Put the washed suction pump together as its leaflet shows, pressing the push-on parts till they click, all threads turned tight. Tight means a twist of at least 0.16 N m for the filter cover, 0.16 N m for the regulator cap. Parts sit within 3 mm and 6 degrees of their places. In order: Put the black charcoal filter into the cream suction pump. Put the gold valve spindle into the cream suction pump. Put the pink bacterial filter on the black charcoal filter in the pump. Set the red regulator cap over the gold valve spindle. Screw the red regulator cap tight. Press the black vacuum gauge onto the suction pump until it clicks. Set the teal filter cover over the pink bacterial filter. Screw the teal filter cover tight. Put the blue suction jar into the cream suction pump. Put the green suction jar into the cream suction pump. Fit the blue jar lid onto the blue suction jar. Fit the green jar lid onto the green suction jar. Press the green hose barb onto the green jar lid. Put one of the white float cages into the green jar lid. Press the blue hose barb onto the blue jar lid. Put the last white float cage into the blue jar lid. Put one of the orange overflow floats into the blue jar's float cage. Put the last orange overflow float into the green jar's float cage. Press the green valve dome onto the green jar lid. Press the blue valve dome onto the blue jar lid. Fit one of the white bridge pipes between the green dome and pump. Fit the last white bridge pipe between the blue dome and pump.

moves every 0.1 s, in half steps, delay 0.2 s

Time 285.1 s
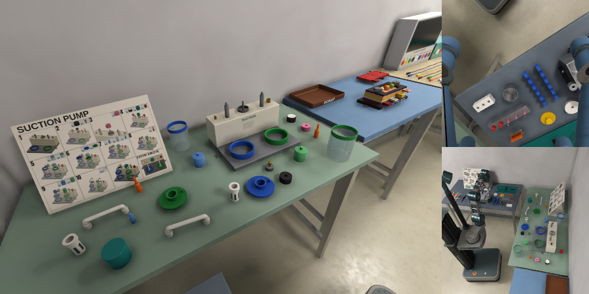C537 R523562242500600500421500439160t500407658i593500658m500593658r407500658e588520265

hold
R500494500
R500480500e500482500
R500464500e500464500
R503454501e500456500
R501452502e497458499
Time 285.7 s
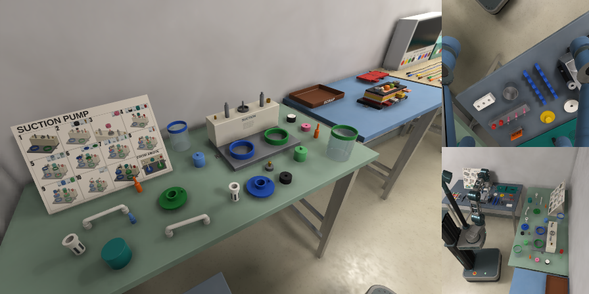C537 R523558242500600500421500439160t500407658i593500658m500593658r407500658e587517265

R500460500e500458500
R500474500e504462501
hold
hold
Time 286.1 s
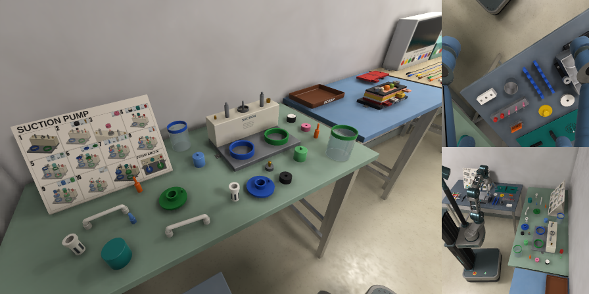C537 R523549243500600500421500439160t500407658i593500658m500593658r407500658e588508265

hold
hold
hold
B501500502
B504500508
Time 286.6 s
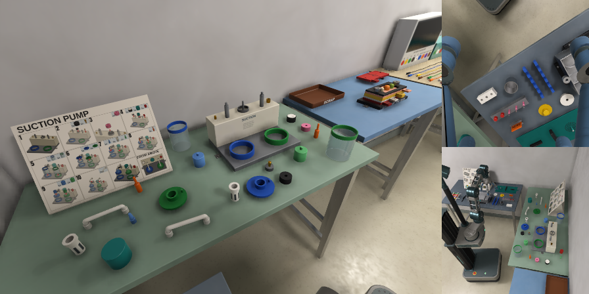C537 R523549243500600500421500439160t500407658i593500658m500593658r407500658e588507265

B508500520
R500500500 B513500532
R501500497 B518501542
R499500498 B523501551
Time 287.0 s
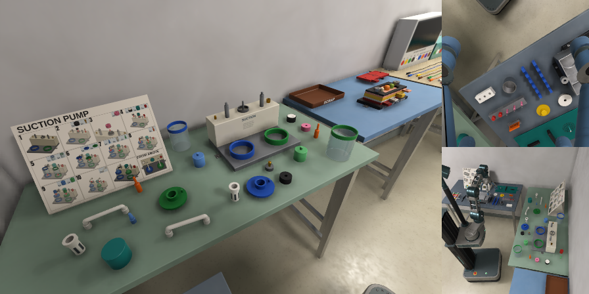C537 R523549240500600500423500436160t500407658i593500658m500593658r407500658e586507264

B526501559
R500500500 B529502565
B531502571
B532502573
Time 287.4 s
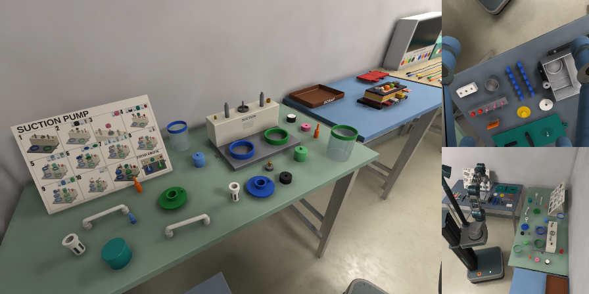C537 R522549226500600500435500424160t500407658i593500658m500593658r407500658e580507260

B533502574
B534502575
B533502574
B531502571
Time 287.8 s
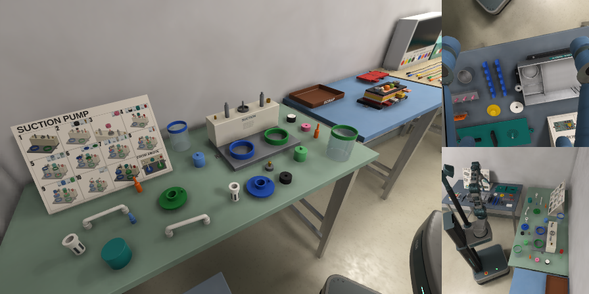C537 R525549207500600500455500411160t500407658i593500658m500593658r407500658e573507254

B528502565
B526502558
B522502549
B518501539
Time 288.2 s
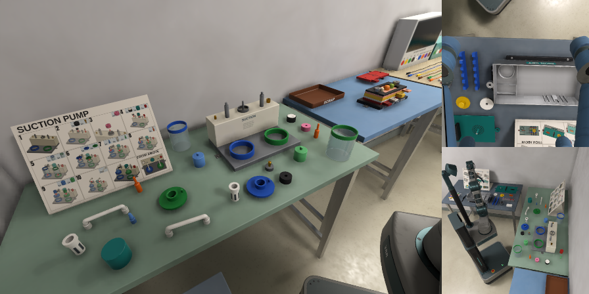C537 R532549189500600500477500403160t500407658i593500658m500593658r407500658e569507247

B514501529
B509501519
R498500501 B504501509
R499498503 B502501498
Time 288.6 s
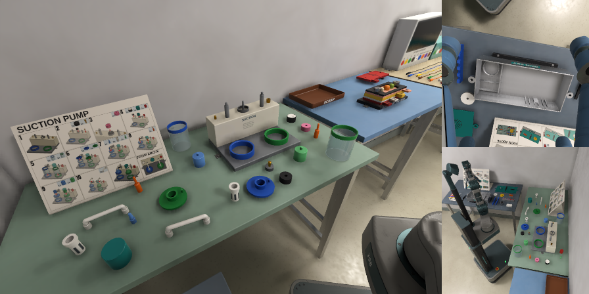C537 R536549183500600500487500401160t500407658i593500658m500593658r407500658e567507244

B504501489
B507501478
B510500467
B514500458
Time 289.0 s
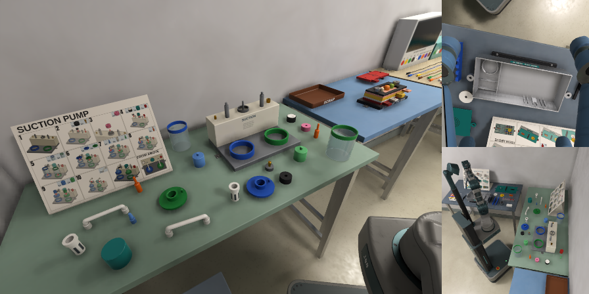C537 R533549184500600500485500401160t500407658i593500658m500593658r407500658e563507246

R497500503 B517500451
B519500443
B521499435
B523499428
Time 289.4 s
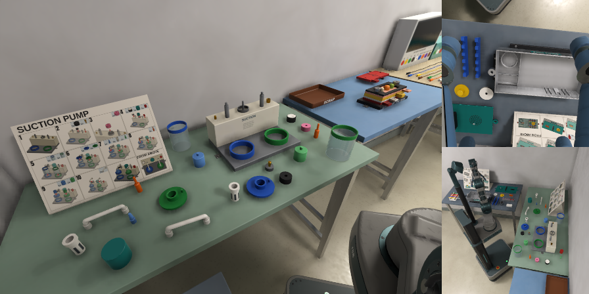C537 R513549197500600500472500404160t500407658i593500658m500593658r407500658e550507254

B525498424
B527498420
R499500503 B527498418
B527498417
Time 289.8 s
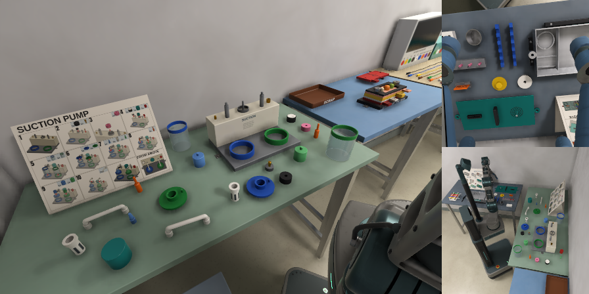C537 R485549222500600500453500412160t500407658i593500658m500593658r407500658e533507271

B528498417
B528498419
B527498422
B525498425
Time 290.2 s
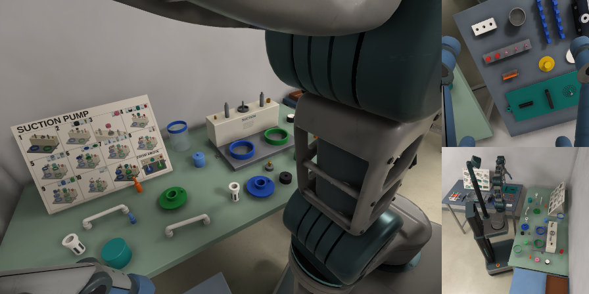C537 R459549258500600500433500426160t500407658i593500658m500593658r407500658e518507293

B523498430
B521498437
B519498445
R501500497 B517498453
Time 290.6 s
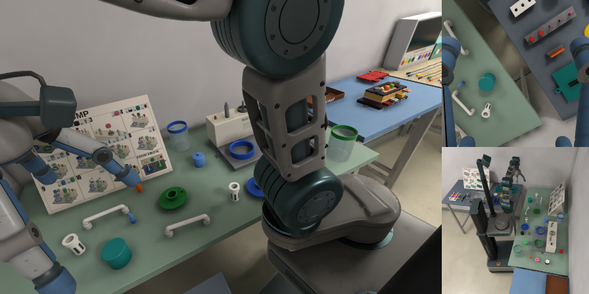C537 R445549295500600500418500443160t500407658i593500658m500593658r407500658e510507315

B514499462
R501500497 B511499472
B507499481
R501498497 B504499490
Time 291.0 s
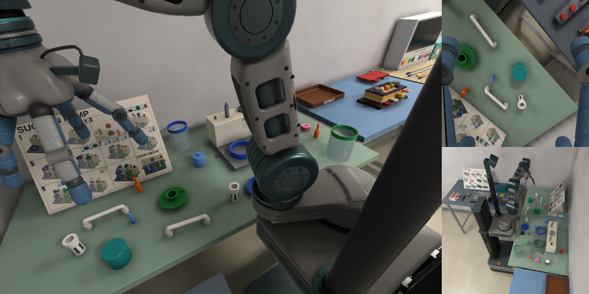C537 R440549319500600500411500455160t500407658i593500658m500593658r407500658e508507329

hold
R501500497
hold
hold
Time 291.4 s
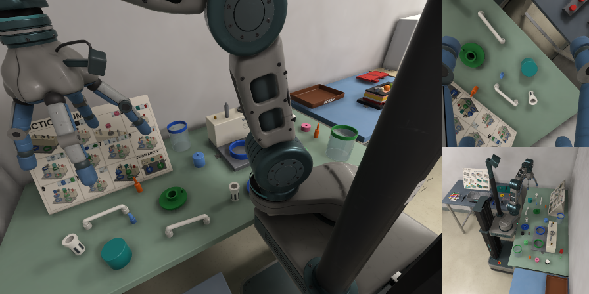C537 R440549324500600500410500457160t500407658i593500658m500593658r407500658e508507331

hold
R516510510500496500500t500511500i490500500m500490500r510500500 B500500500
R534524521500492500500t500512500i488500500m500488500r512500500
R548534531500490500500t500511500i489500500m500489500r511500500
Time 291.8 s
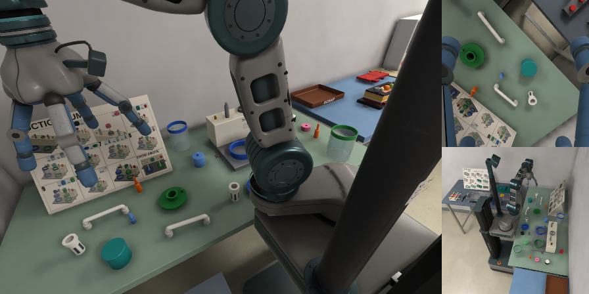C537 R441550324500600500410500456160t500410658i591500658m500591658r409500658e510507332

R554540537500490500500t500510499i490500499m500490499r510500499
R555546539500492500500t500511500i490500500m500490500r510500500
R555548539500494500500t500511500i489500500m500489500r511500500
R555548539t500512500i489500500m500489500r511500500
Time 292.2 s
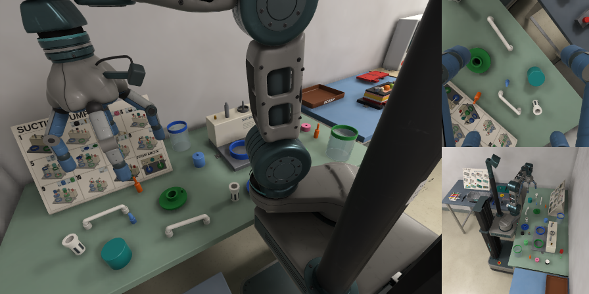C537 R450558330500600500413500450134t500424658i578500658m500578658r422500658e523505336

R557546539499496498500t500511500i489500500m500489500r511500500
R558540538499492498500t500511500i489500500m500489500r511500500
R560536537499486498500t500512500i489500500m500489500r511500500
R562534535500482500500t500512500i489500500m500489500r511500500
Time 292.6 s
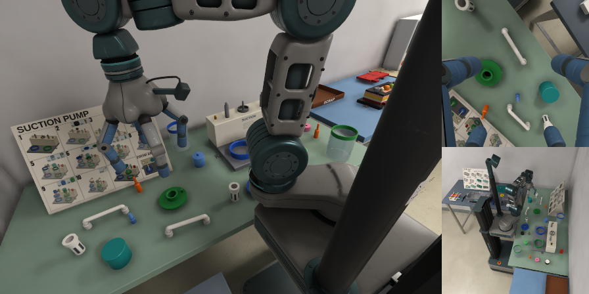C537 R463568339500600500415500447107t500439658i565500658m500565658r435500658e537507340

R562532535500478500500t500512500i488500500m500488500r512500500
R563528532499474498500t500512500i488500500m500488500r512500500
R560526531499474498500t500506500i488500500m500488500r512500500e554520506
R550520526500478500500t500505500i494500500m500494500r506500500
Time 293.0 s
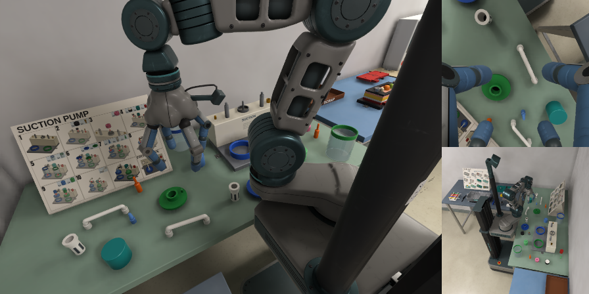C537 R476576347500600499424499435078t500454658i551500658m500551658r449500658e550510343

R537514517502482499500i494500500m500494500r506500500
R520506510t500504499i495500499m500495499r505500499
R506502504499498498500t500508497i487500496m500487496r513500496
Rt500499500i498500500m500498500r502500500
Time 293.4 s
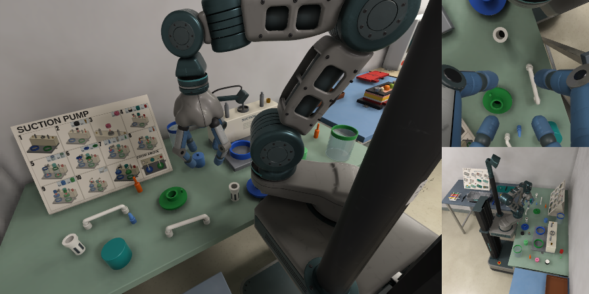C537 R486580351500600499435499424062t500460658i542500658m500542658r458500658e558514344

Rt500497501
hold
Re501498523
Re502494546
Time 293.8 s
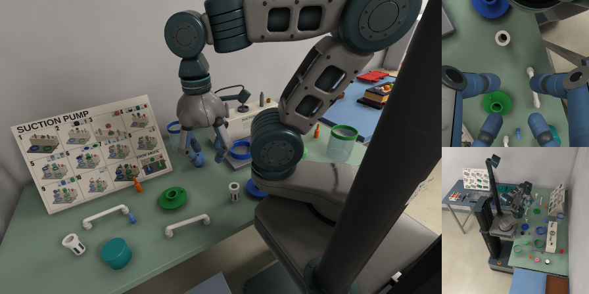C537 R486580352500600499435499424058t500461657i538500658m500538658r462500658e558513344

Ri501500500m500501500r499500500e503492554
Re499492551
Re497492549
Re496490545
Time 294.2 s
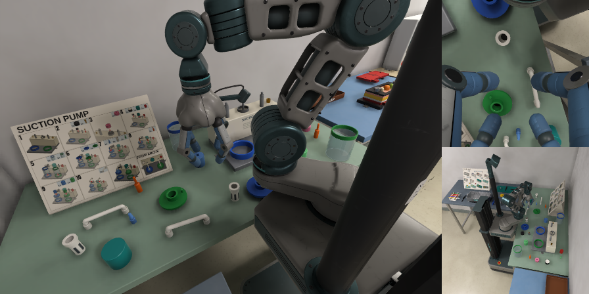C537 R486580352500600499435500424059t500461657i539500658m500539658r461500658e558512355

Re495488542
Re494488540
Re493488536
Re493488532
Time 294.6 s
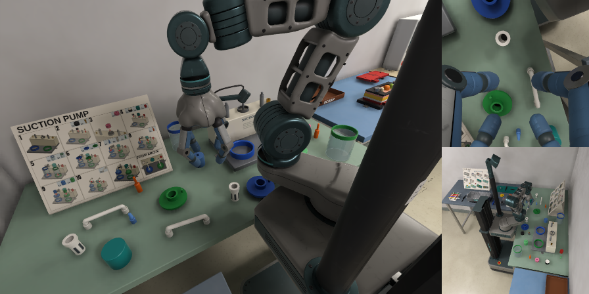C537 R486580352500600499435500424059t500461657i539500658m500539658r461500658e557510364

Re493488525
Re495490523
hold
Re496492514
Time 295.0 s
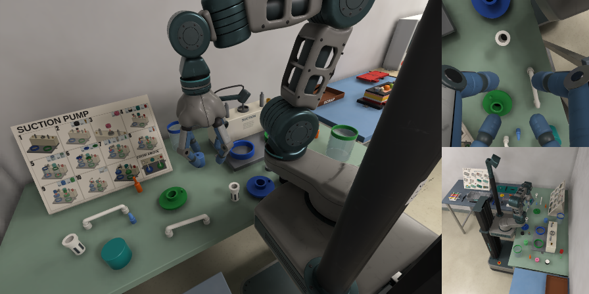C537 R486580352500600499435500424059t500461657i539500658m500539658r461500658e555507370

hold
Re497494509
hold
hold
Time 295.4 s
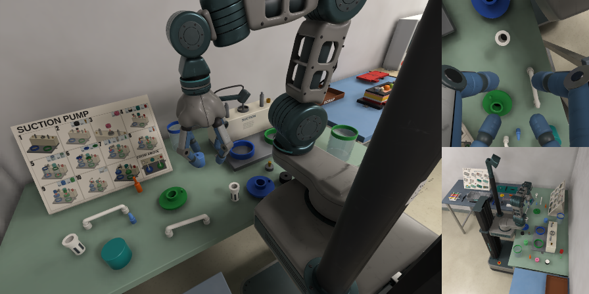C537 R486580352500600499435500424059t500461658i539500658m500539658r461500658e555506373

hold
hold
R518506509500494500500
R537512517500486500500e537500511
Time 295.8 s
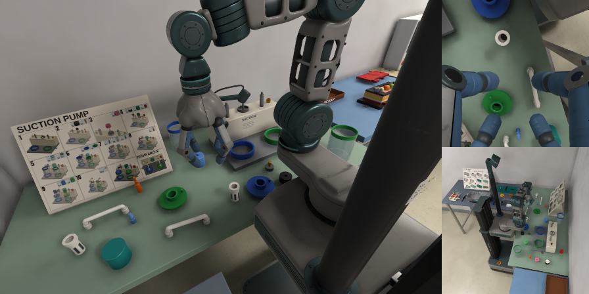C537 R486580352500600499435499424059t500461657i539500658m500539658r461500658e555506373

R562520530500478500500
R582528539500474500500
R596534545500478500500
R601536547499484498500e599494493
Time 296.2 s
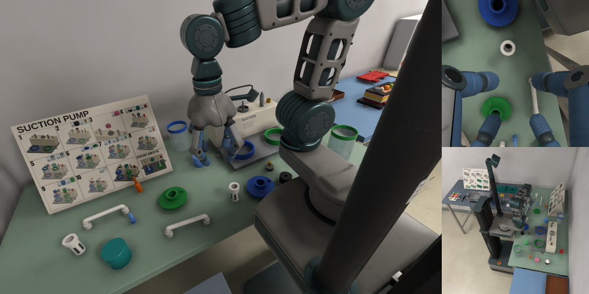C537 R496584356500600499445499416059t500461657i539500658m500539658r461500658e567507376

R601540547501490497500e596490479
R614548547499494498500e604498471
R609550545497496499500e595504469
R592556544499496498500e574500457
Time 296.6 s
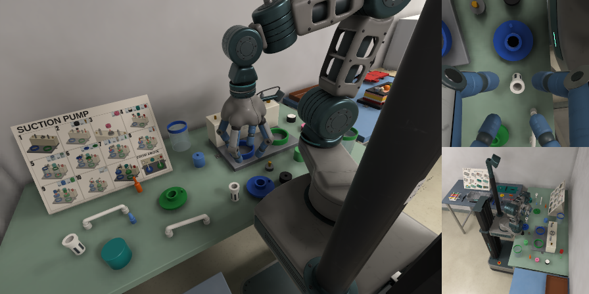C537 R518592367501600500454500411059t500461658i539500658m500539658r461500658e589507374

R587568541e549496444
R581574535500498500500e521492443
R559576525498496501500e493492460
R537572517500496500500e475494481
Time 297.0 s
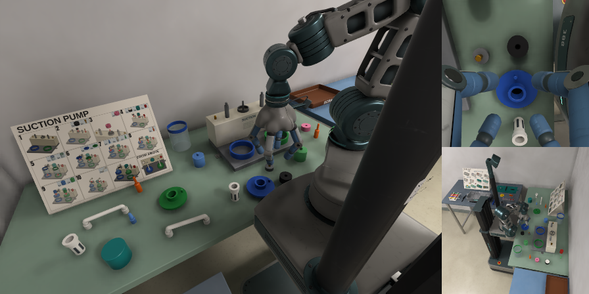C537 R540608376501600498457499410059t500461658i539500658m500539658r461500658e600506363

R520558510500494500500e467498494
R510544505500494500500e468502500
R503524501
hold
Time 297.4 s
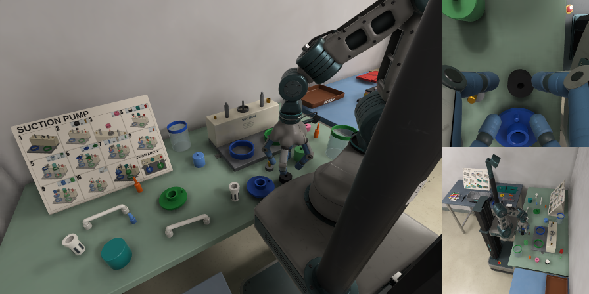C537 R545620379501600497461498408059t500461658i539500658m500539658r461500658e593506361

hold
R501502491501494502500
R503508484500490500500
R502514487500492500500e490502495
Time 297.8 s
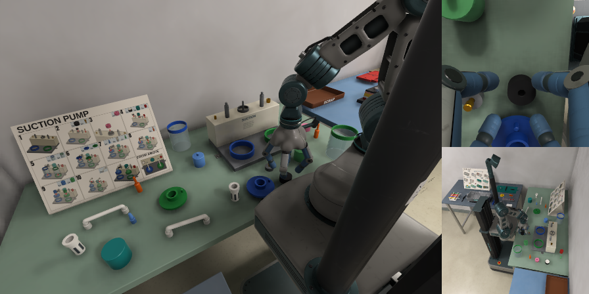C537 R546622379501600498462498408059t500461658i539500658m500539658r461500658e593506361

R500518494e484502495
R501514497
hold
hold
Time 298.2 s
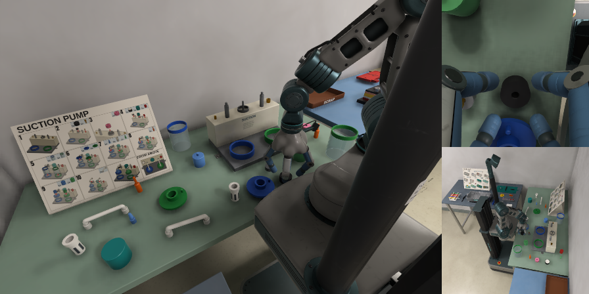C537 R546625376501600498466498406059t500461658i539500658m500539658r461500658e590506361

hold
R500506500t500505500i494500500m500494500r506500500
R500516500
R500518500t500505500i494500500m500494500r506500500e482506497
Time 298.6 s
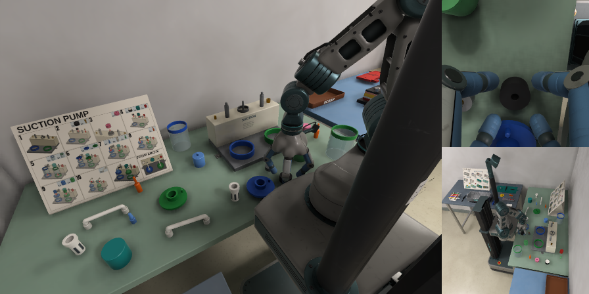C537 R546626376501600498466498406059t500461658i539500658m500539658r461500658e590506361

R500516500t500505500i494500500m500494500r506500500e486506494
R499510498t500505500i494500500m500494500r506500500
Rt500505500i494500500m500494500r506500500
Rt500505500i494500500m500494500r506500500
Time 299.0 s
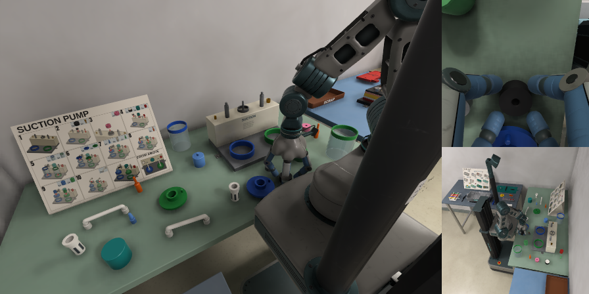C537 R546629376501600498466498406044t500468658i531500658m500531658r469500658e586507361

Rt500501500i499500500m500497500r501500500
R500496500t500505497i491500496m500492496r509500496
R501478502t500510495i483500492m500484492r517500492
R498454507t500514494i477500489m500478489r523500489
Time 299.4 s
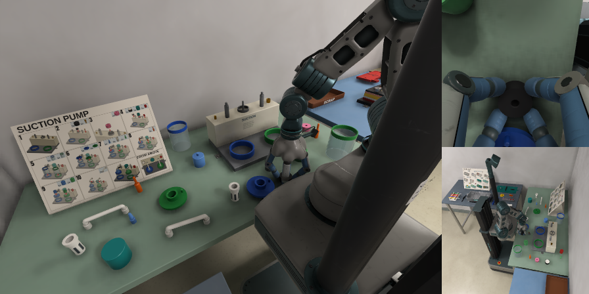C537 R546629376501600498466498406038t500471658i529500658m500528658r471500658e587507361

R489430531r522500490
R477418558i479500490
R469416579
R464418591
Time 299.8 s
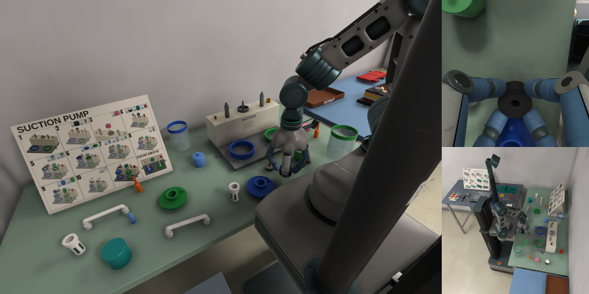C537 R544615383500600498466498406035t500472657i527500657m500526657r473500657e594506359

R462422598501498497500
R461426601
R461426601
R462428598
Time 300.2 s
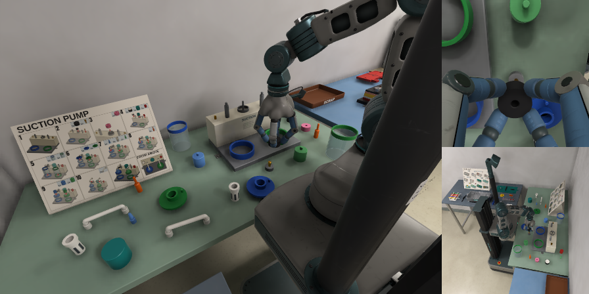C537 R537600400501600498467498406035t500472657i527500657m500526657r473500657e590506365

R467440586
R470452571
R477462558
R478468555
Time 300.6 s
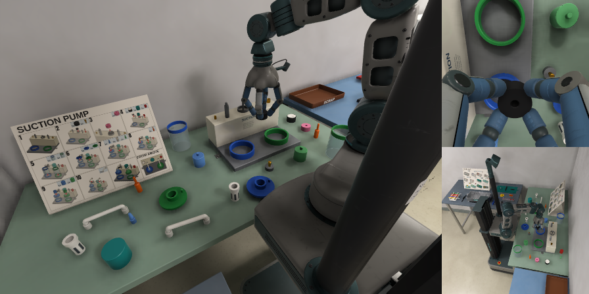C537 R529586420501600498467498406035t500472657i527500657m500526657r473500657e581507375

R471468574e457520550
R464470596
R459492608500498500500
R460518603
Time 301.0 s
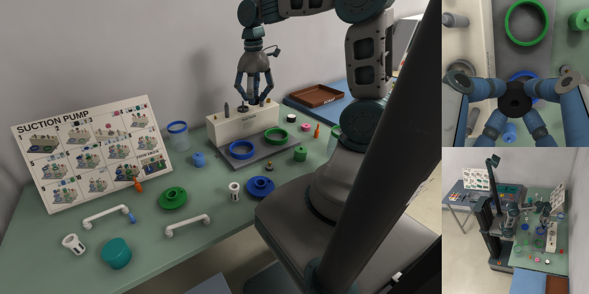C537 R523577438501600498467499406035t500472657i527500657m500526657r473500657e571511386

R471534572
R485538538
R494524514
hold
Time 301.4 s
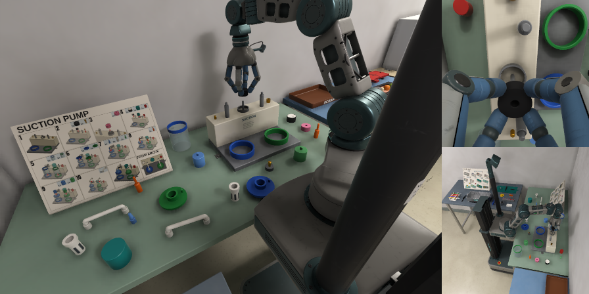C537 R517582453502600497468498405035t500472657i527500657m500526657r473500657e561517399

hold
hold
R504502492
R506506486
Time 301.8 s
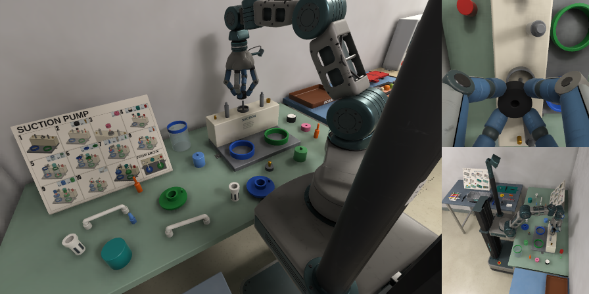C537 R517584454501600498468499405035t500472657i527500657m500526657r473500657e561517399

R506512486
R503518491
R501530496
R500538500
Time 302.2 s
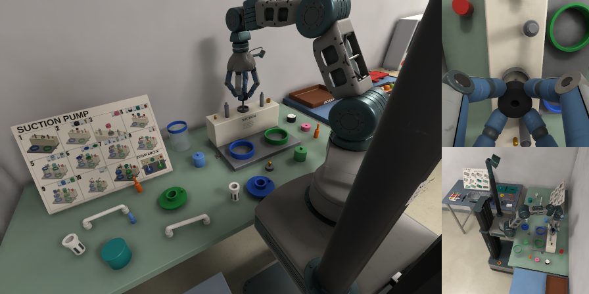C537 R518586452501600498468499405035t500472657i527500657m500526657r473500657e563517397

R500542500
R500540500
R500524500
hold
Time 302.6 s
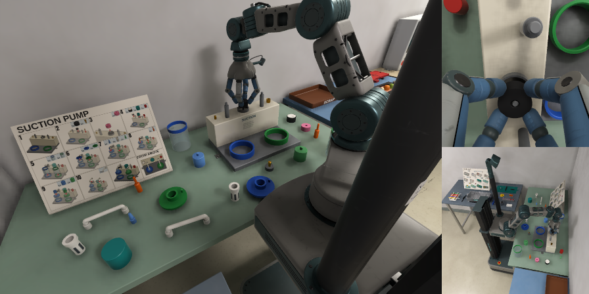C537 R517595451501600498468499405035t500472657i527500657m500526657r473500657e562518398

R500500500
Ri478499490m500480491r522499490
Rt500510497i484499493m500485494r517499493
Rt500503499i494500498m500495498r506500498
R500502500t500499500i501500500m500501500r499500500
Rt500497500i503500500m500503500r497500500
Rt500496500i504500500m500504500r496500500
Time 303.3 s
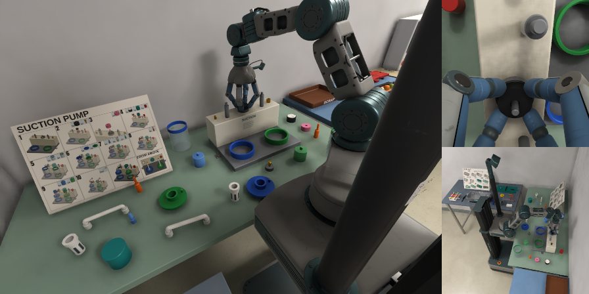C537 R517596451501600498468499405038t500470657i529500658m500528657r471500658e562518398

R501486497
R503466491t500499500i503500500m500503500r497500500
R513452469m500502500
R521452443t500499500m500502500
R528472417
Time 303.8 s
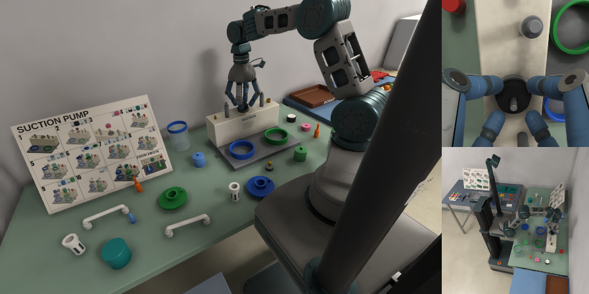C537 R518592450501600498468499405045t500467657i532500658m500532657r468500658e564516395

R531498400500500500500
R531524395501500502500
R531540395
R528550398
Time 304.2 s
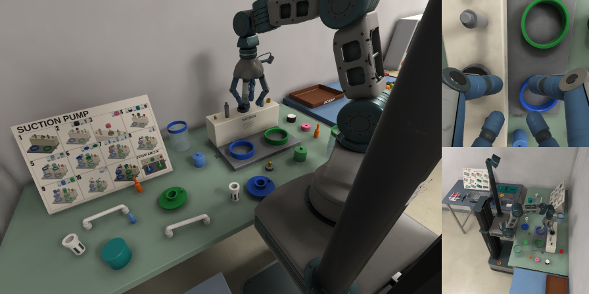C537 R524588431501600499468500405047t500466657i533500658m500533657r467500658e576509380

R526558403500500500500e538496448
R525564408
R526568410
R522574424
